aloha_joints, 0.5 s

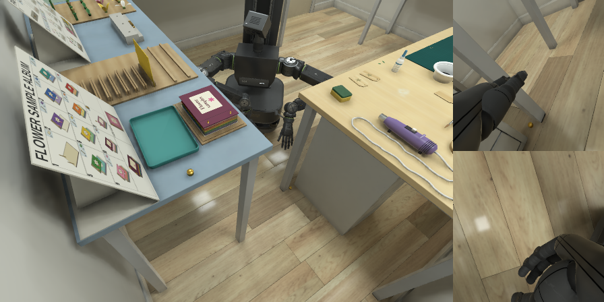R joints 102 22 -115 119 -99 50 27, 414 47 265, 27 78 -57, -18 -54 -82, 18, tips 13 24 105, 20 55 105, 5 55 105, -8 34 56, -18 33 50. L joints 82 69 -102 132 35 -63 87, 456 223 243, 4 -10 -99, -99 -11 -3, 25, tips 47 -87 63, 22 -120 81, 3 -129 85, -15 -121 82, -33 -103 71. Torso joints 51. Base. Camera 1530 57 1368, -63 -11 -77, -17 98 1
[1.433, 1.204, -1.787, 2.301, 0.613, -1.108, 1.511, 0.31, 0.047, -0.087, 0.063, 0.022, -0.120, 0.081, 0.003, -0.129, 0.085, -0.015, -0.121, 0.082, -0.033, -0.103, 0.071, 1.784, 0.391, -2.009, 2.071, -1.723, 0.879, 0.479, 0.22, 0.013, 0.024, 0.105, 0.020, 0.055, 0.105, 0.005, 0.055, 0.105, -0.008, 0.034, 0.056, -0.018, 0.033, 0.050, 0.051, 0.000, 0.000, 0.000]

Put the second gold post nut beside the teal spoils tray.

[1.055, 1.157, -1.666, 2.141, 0.029, -0.941, 2.492, 0.30, 0.045, -0.088, 0.063, 0.022, -0.120, 0.081, 0.003, -0.128, 0.085, -0.015, -0.121, 0.082, -0.033, -0.103, 0.072, 1.784, 0.391, -2.009, 2.071, -1.724, 0.879, 0.479, 0.23, 0.013, 0.024, 0.105, 0.020, 0.055, 0.105, 0.005, 0.055, 0.105, -0.008, 0.034, 0.056, -0.018, 0.033, 0.049, 0.051, 0.000, 0.000, 0.000]
